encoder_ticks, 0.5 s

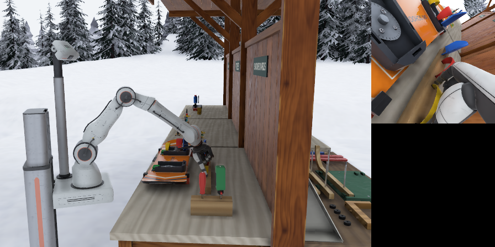R joints 6 31 96 45 43 -136, 743 31 61, 35 -15 -92, 35 93 -1, 91, tips 21 -10 177, 22 142 178, 9 62 105, -14 57 94, -31 55 85. Torso joints 451. Base. Camera 46 -1780 677, 30 94 -17, 95 -30 0
2121,2395,3140,2558,2536,502,91,21,-10,177,22,142,178,9,62,105,-14,57,94,-31,55,85,451,0,0,2048

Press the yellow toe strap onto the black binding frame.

2121,2395,3141,2558,2536,502,63,22,30,178,23,100,179,9,62,101,-14,57,90,-30,56,81,451,0,0,2048
